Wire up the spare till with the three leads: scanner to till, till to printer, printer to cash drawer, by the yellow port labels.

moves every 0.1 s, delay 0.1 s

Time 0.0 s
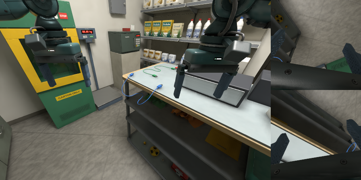C532 R547547315499600499400499500110e609503275 L446545328499600500400499499110e395502273 E500531

hold
R500499500 L500499500
R500495500e500495500 L500495500e500495500
R500490500e500489500 L500490500e500489500
R500485500e500484500 L500485500e500484500
R500481500e500481500 L500481500e500481500
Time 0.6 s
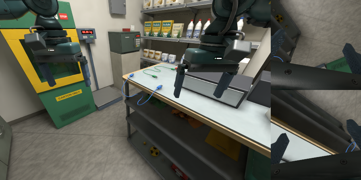C532 R547547315499600499400499500110e609502275 L446545328499600500400499499110e395501273 E500531

R500477500e500479500 L500477500e500479500
R500473500e499477500 L500473500e501477500
R500474500e499477500 L500474500e501477500
R500477500e500478500 L500477500e500478500
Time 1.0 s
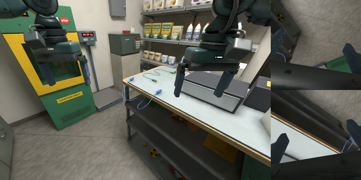C532 R547545315499600499400499500110e609502275 L446543328499600500400499499110e395500273 E500531

R500479500e500479500 L500479500e500479500
R500479500e500479500 L500479500e500479500
R500480500e500479500 L500480500e500479500
R500479500e500479500 L500479500e500479500
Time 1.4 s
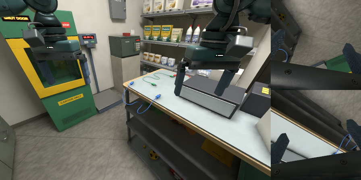C532 R547545315499600499400499500110e609502275 L446543328499600500400499499110e395500273 E500531

R500480500e500479500 L500480500e500480500
R500479500e500479500 L500479500e500479500
R500480500e500479500 L500480500e500479500
R500479500e500479500 L500479500e500479500
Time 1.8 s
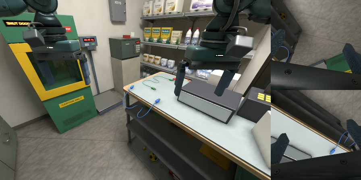C532 R547545315499600499400499500110e609503275 L446543328499600500400499499110e395501273 E500531

R500480500e500480500 L500480500e500479500
R500479500e500479500 L500479500e500479500
R500479500e500479500 L500479500e500479500
R500479500e500479500 L500479500e500479500
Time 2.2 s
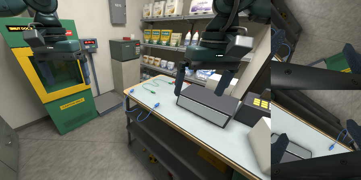C532 R547545315499600499400499500110e609503275 L446543328499600500400499499110e395501273 E500531

R500480500e500480500 L500480500e500480500
R500481500e500480500 L500481500e500480500
R500481500e500480500 L500481500e500480500
R500480500e500480500 L500480500e500480500
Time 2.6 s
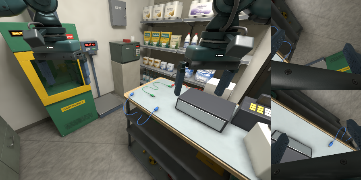C532 R547545315499600499400499500110e609502275 L446543328499600500400499499110e395500273 E500531

R500480500e500480500 L500480500e500480500
R500481500e500480500 L500481500e499480500
R500484500e501481501 L500484500e499481500
R500488500e501484501 L500488500e498484500
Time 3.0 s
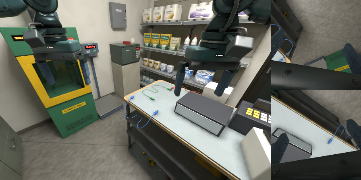C532 R547545315499600499400499500110e609502275 L446543328499600500400499499110e395501273 E500531

R500493500e501490500 L500493500e499491500
hold
hold
E499500
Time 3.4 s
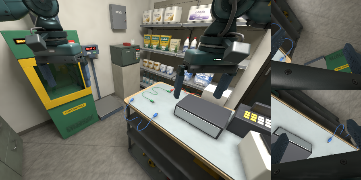C532 R547547315499600499400499500110e609503275 L446545328499600500400499499110e395502273 E500531

E484506
E456516
E421527
E394537
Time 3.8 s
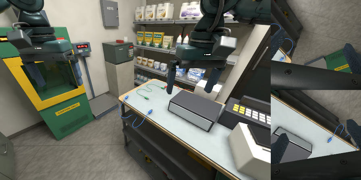C536 R528545322500600499402499480110e598502295 L427543315500600500402499479110e388501252 E489535

E381541
E388539
E413530
E447518
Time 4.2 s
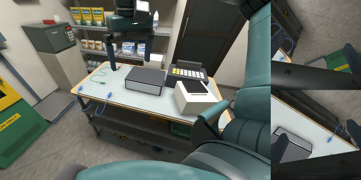C544 R488542326500600499419499442110e562499329 L399540279500600499419499442110e388497205 E465543

hold
hold
hold
hold
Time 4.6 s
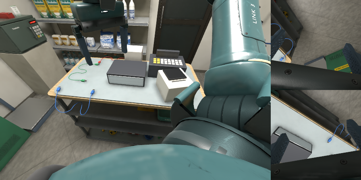C546 R480542325500600499424499435110e553498335 L395539270500600499424499435110e391497195 E460545

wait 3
L499500501500500501500
L497501502501500502500
L494502504503499504500
L491502506504499506500
L489502508505499508500
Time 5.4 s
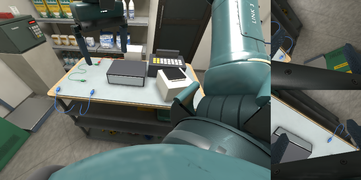C546 R480542325500600499424499435110e553498335 L393540271496600502425498434110e391497195 E460545

L487502511506500510500
L484501513508500512500
L483499515510500514500
L482497517511501515500
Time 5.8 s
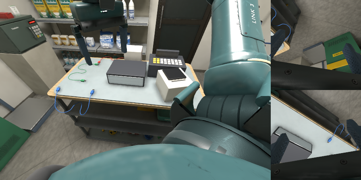C546 R480542325500600499424499435110e553498335 L386541277477596513426492433110e391497194 E460545

L481494520512503517500
L481491522513504518500e502497496
L484487524515506519500e503496495
L487483526516508520500e502498495
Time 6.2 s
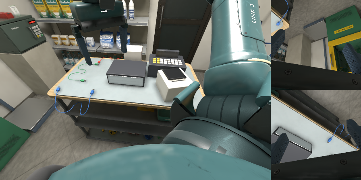C546 R480542325500600499424499435110e553498335 L379538284458586529425485435110e392496193 E460545

L491479527516510521500e501499495
L497476528517513521500e501499495
L505473529517516521500e500500494
L513471530518519520500e500501495
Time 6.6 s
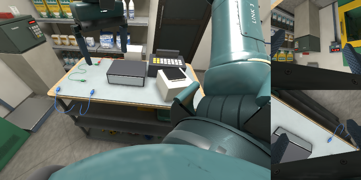C546 R480542325500600499424499435110e553498335 L376529296443560555421476444110e392496191 E460545

L520469532519522519500e498503495
L524468533520524516500e496507496
L525470532520526511500e493512497
L521474527518526506500e490516497
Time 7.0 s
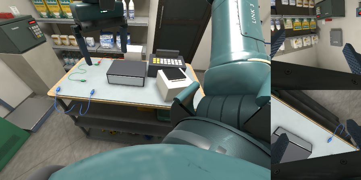C546 R480542325500600499424499435110e553498335 L385516310455527585413468464110e391498190 E460545

L516477521516525504500e488519497
L514480515514525505500e488520497
L518483509512526510500e490519497
L527488502509528518500
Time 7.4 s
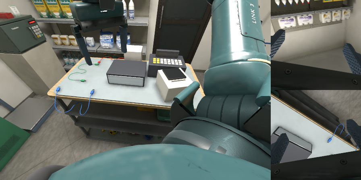C546 R480542325500600499424499435110e553498335 L393506318493502600407463494110e386505189 E460545

L538494496506529528500
L545501490504528536500
L546510486503527541500e498504500
L541521483501526543500e497506502
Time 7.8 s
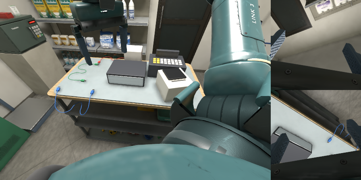C546 R480542325500600499424499435110e553498335 L411506315533504594440424525110e385508188 E460545

L531532480499525544500e498504502
L520537479498523542500e499501501
L510541478496521541500e499501501
L499542478494518539500e500501501
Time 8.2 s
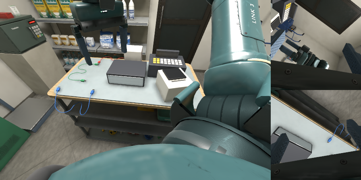C546 R480542325500600499424499435110e553498335 L420519308551531580498407537110e384510188 E460545

L489541478492516538500e500501501
L481538478491514536500e500500502
L475534479490512533500e499500501
L469530479490510532500e499501501
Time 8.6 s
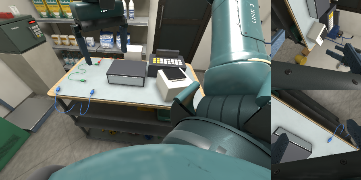C546 R480542325500600499424499435110e553498335 L413538297539569561558430542110e384510189 E460545

L466525480490508530500e500501501
L466519481489506526500e500500501
L467513483490504523500e500500502
L468510484491503521500e500500501
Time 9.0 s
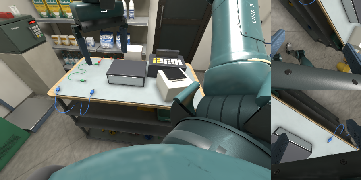C546 R480542325500600499424499435110e553498335 L401545289517586547582461542110e384510189 E460545

L470507485491502518500e500500501
L474504486492501515500e500500501
L478502488493501513500e500500501
L482501491495500511500
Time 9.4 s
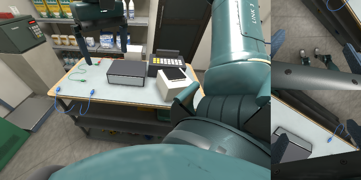C546 R480541325500600499424499435110e553498335 L389548283495593536590488543110e384511189 E460545

L487500493496500508500
L491500495497500505500
hold
hold
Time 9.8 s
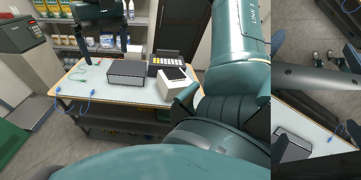C546 R480541325500600499424499435110e553498335 L384548280486594531590499543110e384510189 E460545

L500500500
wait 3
B500497498
L500500500500500501500 B500492495
B501487491
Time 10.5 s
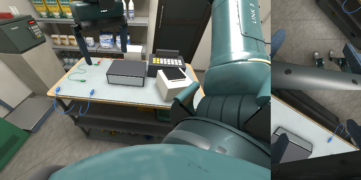C545 R480541325500600499424500435110e553498335 L384548280485594531590500543110e384510188 E460545

B501482488
B501478485
B501475483
B501472480
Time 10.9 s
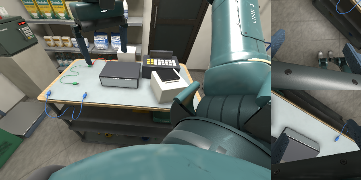C546 R480541325500600499424500435110e552498334 L384548280485594531590500543110e383510187 E460545

B501469478
B501466477
B502463476
B502462475
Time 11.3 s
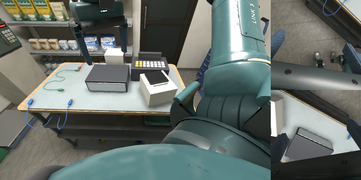C546 R480541325500600499424499435110e551498334 L384548280485594531590500543110e383510186 E460545

B501462473
B501461473
B501462474
B501463475
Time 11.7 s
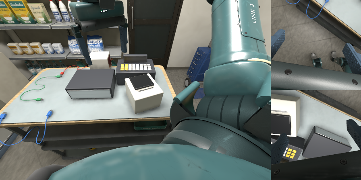C546 R480541325500600499424499435110e551498334 L384548280485594531590500543110e383510186 E460545

B501465475
B501466477
B501468478
B501472481
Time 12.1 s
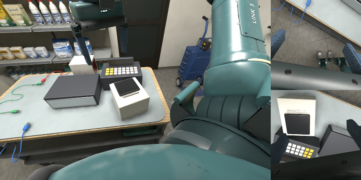C546 R480541325500600499424499435110e551498334 L384548280485594531590500543110e383510187 E460545

B501476483
B501480486
B501484489
B501488492
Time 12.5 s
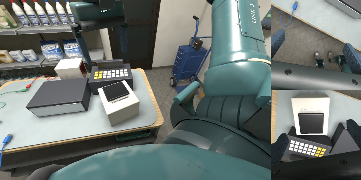C546 R480541325500600499424499435110e553498335 L384548280485594531590500543110e384510189 E460545

B501492495
hold
L499500499
hold
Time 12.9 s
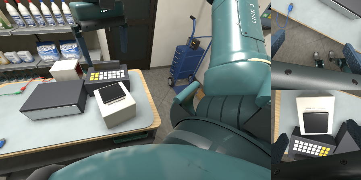C546 R480541325500600499424499435110e553498335 L384548280485594531590500543110e384510189 E460545

hold
hold
hold
hold
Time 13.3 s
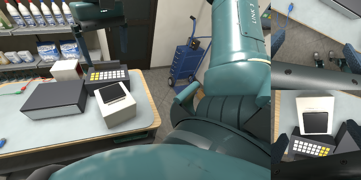C546 R480541325500600499424499435110e553498335 L384548280485594531590500543110e384510189 E460545

R500499500 L500499500
R500495500 L501495500
R500489500500502500500 L503491501500502500500
R501486501500507500500 L509491505500506500500
R502488503501513500500 L516495511500510500500
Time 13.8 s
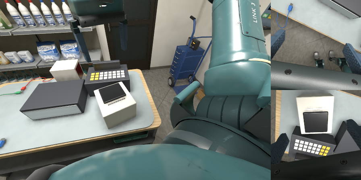C546 R480538325500600499421499438110e553497334 L385545281486594532592500540110e385509190 E460545

R503497505501521500500 L526507517499516500500
R503505506500527500489e505496496 L535519522499522500489
R503510507500530501500 L539526524499525500500
R503511507501530501500 L540528525499525500500
